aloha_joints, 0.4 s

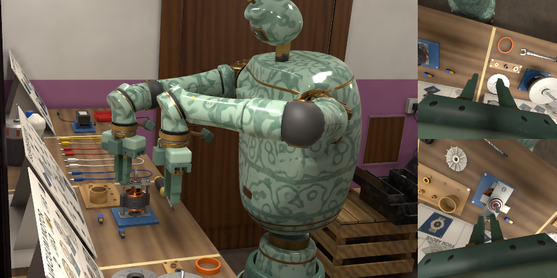R joints 88 9 -75 80 120 -124 72, 521 -5 117, 0 1 -100, -64 77 0, 13. L joints 119 53 -106 113 132 -103 90, 462 247 170, 0 1 -100, 0 100 1, 41. Torso joints 278. Base. Camera 829 1399 682, -35 -89 -30, -94 34 7
[2.082, 0.918, -1.855, 1.964, 2.312, -1.799, 1.572, 0.37, 1.542, 0.152, -1.314, 1.397, 2.090, -2.172, 1.261, 0.12, 0.278, 0.000, 0.000, 0.000]

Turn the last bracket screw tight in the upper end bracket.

[2.082, 0.917, -1.855, 1.962, 2.312, -1.799, 1.571, 0.37, 1.540, 0.148, -1.318, 1.392, 2.082, -2.170, 1.267, 0.00, 0.278, 0.000, 0.000, 0.000]
